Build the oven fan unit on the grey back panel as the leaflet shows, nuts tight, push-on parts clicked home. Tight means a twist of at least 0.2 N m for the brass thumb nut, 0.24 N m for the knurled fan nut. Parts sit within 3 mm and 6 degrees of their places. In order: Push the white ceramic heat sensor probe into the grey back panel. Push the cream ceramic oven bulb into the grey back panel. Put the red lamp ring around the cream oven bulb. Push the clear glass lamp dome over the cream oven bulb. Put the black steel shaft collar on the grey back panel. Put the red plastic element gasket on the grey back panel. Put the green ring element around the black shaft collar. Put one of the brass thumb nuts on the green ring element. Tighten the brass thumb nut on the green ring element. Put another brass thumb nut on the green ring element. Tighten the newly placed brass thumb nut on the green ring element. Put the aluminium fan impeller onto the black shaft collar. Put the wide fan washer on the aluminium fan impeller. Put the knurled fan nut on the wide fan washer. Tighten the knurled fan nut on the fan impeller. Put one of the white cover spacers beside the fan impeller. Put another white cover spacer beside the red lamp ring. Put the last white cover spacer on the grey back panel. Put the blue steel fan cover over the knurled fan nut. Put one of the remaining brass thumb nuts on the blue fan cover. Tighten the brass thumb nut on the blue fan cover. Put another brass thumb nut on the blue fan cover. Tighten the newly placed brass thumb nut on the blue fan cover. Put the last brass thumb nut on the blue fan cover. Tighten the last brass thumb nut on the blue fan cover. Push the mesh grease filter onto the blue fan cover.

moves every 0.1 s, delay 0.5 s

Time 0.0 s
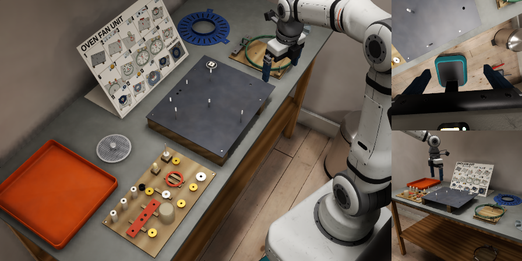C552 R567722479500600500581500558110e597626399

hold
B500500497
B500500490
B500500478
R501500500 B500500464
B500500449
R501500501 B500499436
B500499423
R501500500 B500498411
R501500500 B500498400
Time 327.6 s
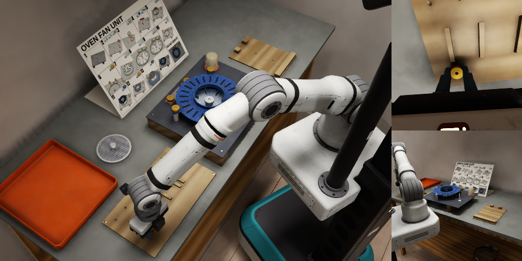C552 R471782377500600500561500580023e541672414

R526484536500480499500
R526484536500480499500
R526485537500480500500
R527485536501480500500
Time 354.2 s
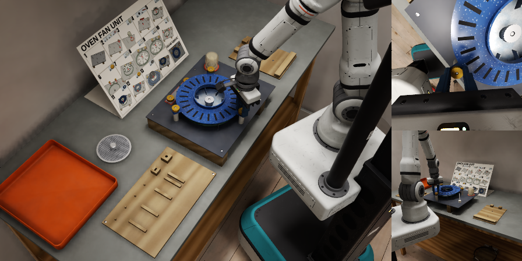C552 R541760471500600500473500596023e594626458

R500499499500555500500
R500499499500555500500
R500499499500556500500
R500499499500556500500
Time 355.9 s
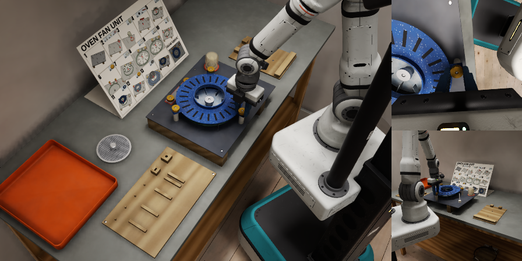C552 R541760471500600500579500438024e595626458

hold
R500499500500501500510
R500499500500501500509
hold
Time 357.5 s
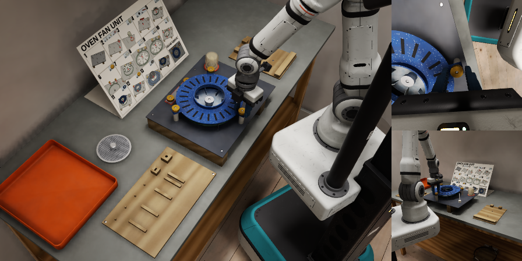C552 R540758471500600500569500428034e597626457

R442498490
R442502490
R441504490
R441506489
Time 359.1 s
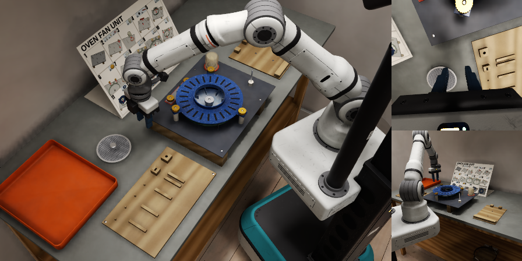C552 R453761458501600500569500428034e538664455

R486520498
R494510499
R498504500
hold
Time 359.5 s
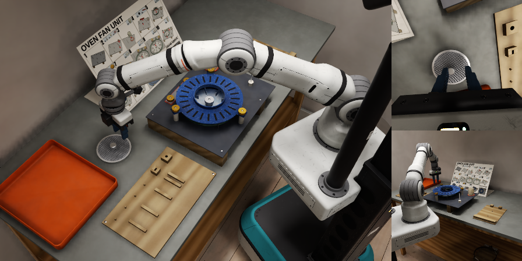C552 R438772455501600500569499428034e525688454

hold
R500508500
R500516500
R501520500
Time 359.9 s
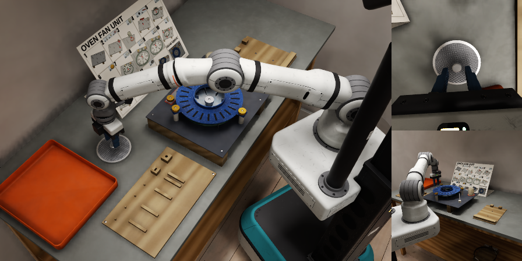C552 R432779454500600500569500428034e522696454

R501517500
R501510500
hold
hold
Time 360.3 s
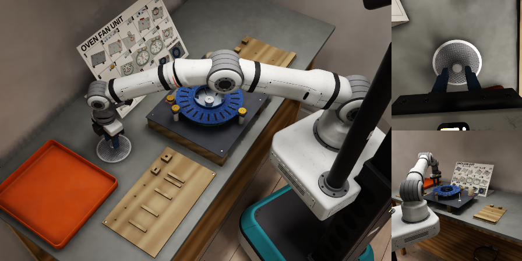C552 R432782454500600500569500428034e522698454

R500500500500500500466
hold
hold
hold
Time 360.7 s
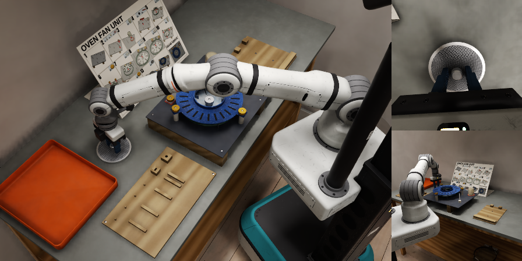C552 R433787454500600500569500428034e521700454

hold
hold
hold
hold
R501489500
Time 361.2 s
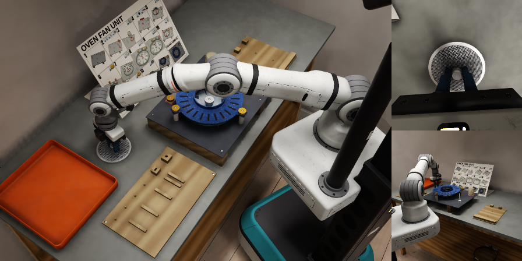C552 R432787454500600500569500428021e521700454

R503477501
R507461503
R514453506
R522450510
R530453513
R537459516
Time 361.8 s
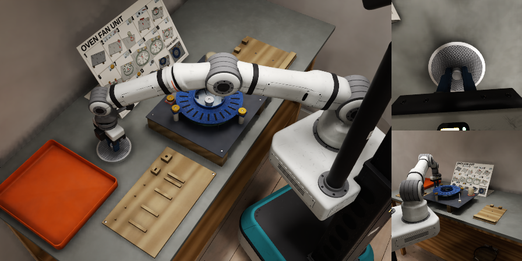C552 R433781455500600500569500428021e522697454

R542464518
R546471520
R548477522
R550483522
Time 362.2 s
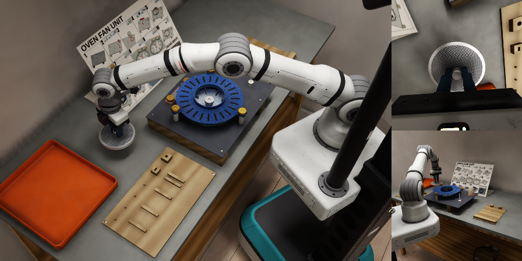C552 R441765458499600500569500428021e530677455

R551486523
R552490523
R553493524
R553497523
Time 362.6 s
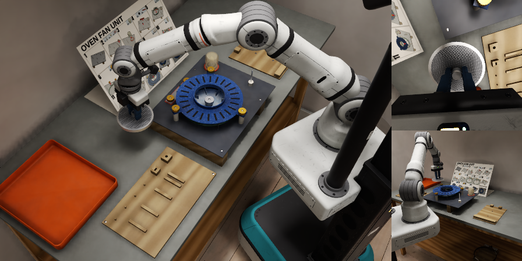C552 R458753465499600500569500428021e544657458

R553499523
R552502523
R551503523
R546505521
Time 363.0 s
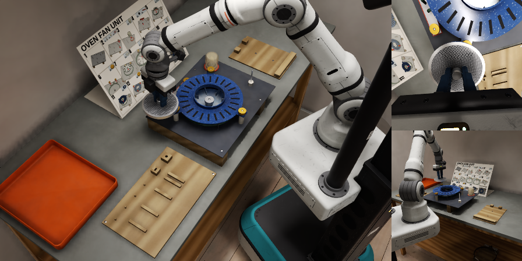C552 R479749474499600500569500428021e559643462

R540505518
R530506514
R521504509
R511502505
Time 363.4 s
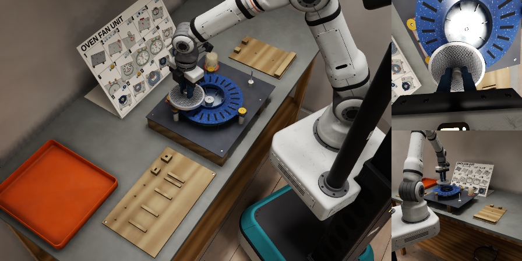C552 R500749483500600500569500428021e573635464

hold
R500500500
hold
hold
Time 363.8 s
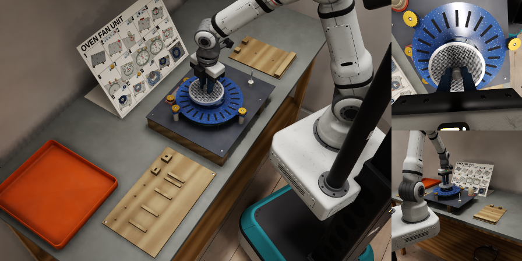C552 R514751489500600500569500428021e580632465

R501505500
R501509499
R501510499
R500507500
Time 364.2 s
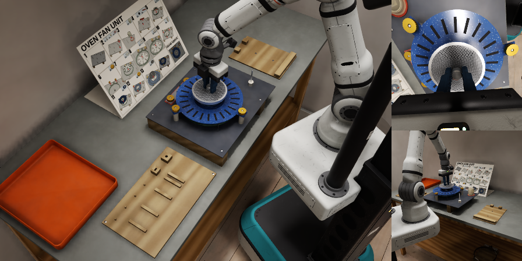C552 R514752489500600500569500428021e581632465

R501505500
R500504500
R500504500
R500504500
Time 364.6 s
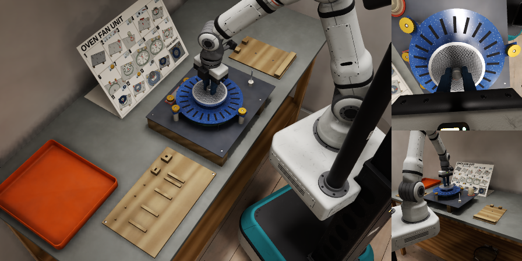C552 R515754489500600500569500428021e579632466

R500505500
R500505500
R500507500
R500509500
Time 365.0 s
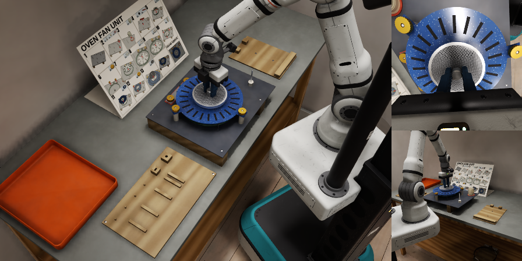C552 R515757489500600500569500428021e578633466

R500511500
R500513500
R500513500
hold
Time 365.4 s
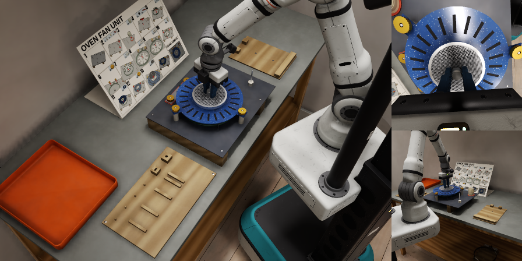C552 R515757489500600500569500428021e577633467

hold
R500505500
R500499500
R500497500
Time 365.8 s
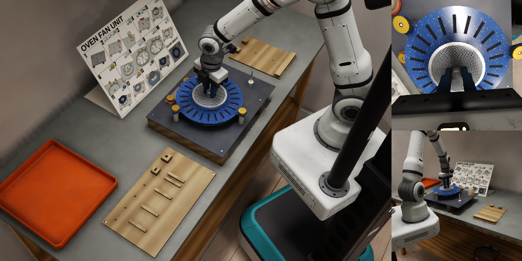C552 R515757489500600500569500428021e577633467

hold
hold
R500498500500500500513
hold
hold
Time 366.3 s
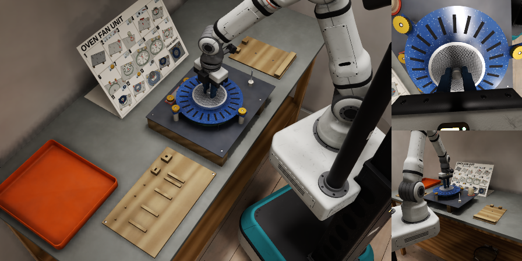C552 R515757489500600500569500428021e578633467

hold
hold
hold
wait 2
R500491500
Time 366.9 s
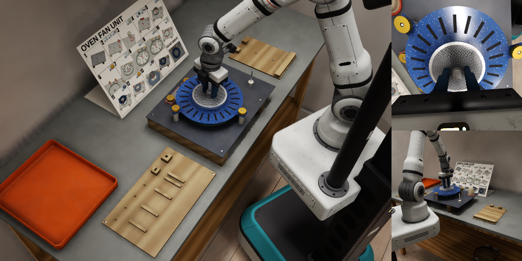C552 R515757489500600500569500428034e578633467

R501481500
R503466499
R507458497500500500540
R513453495500500500540
R521455493500500499540
R527457491500500499540
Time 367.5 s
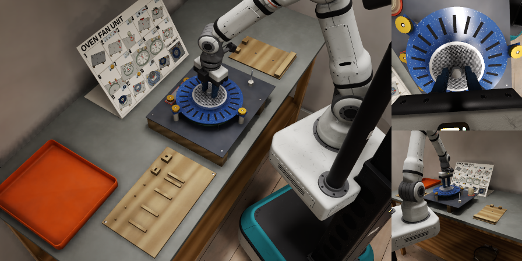C552 R515753489500600500569500428034e580632466

R529459490500500500536
R528464491
R524469492
R518477494
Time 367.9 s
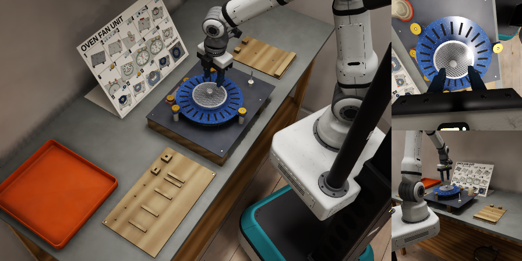C552 R519736487500600500569500428054e594627461

R512484496
R506492498
R502497500
hold
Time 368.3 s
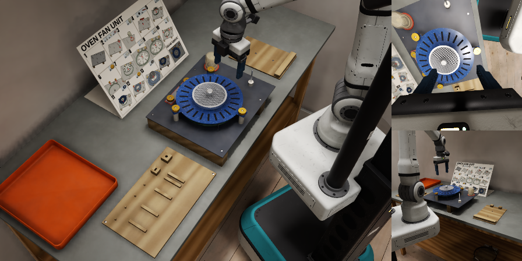C552 R531720483499600500569501428090e610623455

R500500500
hold
hold
hold
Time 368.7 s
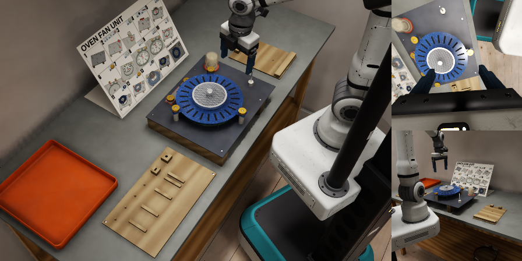C552 R534717482500600500569500428090e615623453

hold
hold
hold
hold
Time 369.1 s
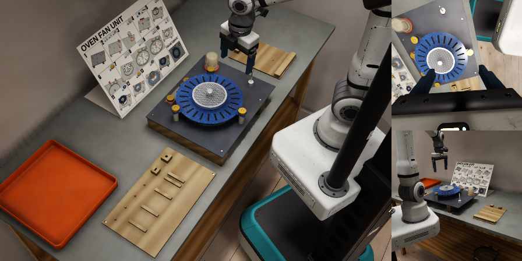C552 R534717482500600500569500428090e615623453

hold
hold
hold
hold
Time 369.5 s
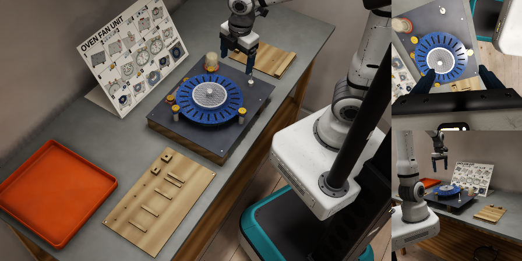C552 R534717482500600500569500428090e615623453

done
